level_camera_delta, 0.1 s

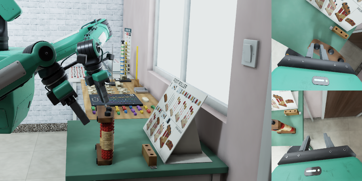R -141 271 913, 53 83 17, 30 0 -95, 49. L -117 306 1298, 28 94 19, 55 1 -84, 21. Camera 523, 1 20 98, 100 -3 0

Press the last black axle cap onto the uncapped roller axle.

R500500500 L504509500500500500479
